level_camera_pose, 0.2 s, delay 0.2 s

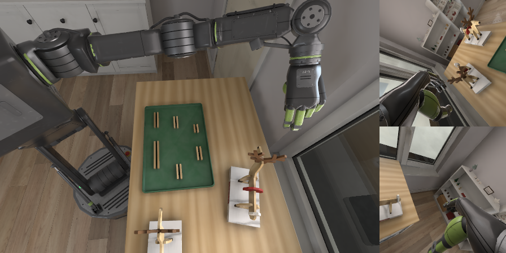R -237 400 -227, 0 100 0, 65 0 -76, 96, tips 15 -12 123, 21 106 124, 4 106 125, -13 107 122, -28 104 102. L 277 392 252, 29 95 -10, 19 4 98, 41, tips 15 -19 125, 23 -74 126, 7 -75 125, -10 -40 66, -22 -39 59. Base. Camera 720, 3 88 48, 100 -3 0
R441600193500600500565500424096t500500500i500500500m500500500r500500500l500500500 L569598313529595490519504598041t500500500i500500500m500500500r500500500l500500500 B500500500

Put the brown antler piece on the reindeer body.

L569598314529595491518504598041i500499500
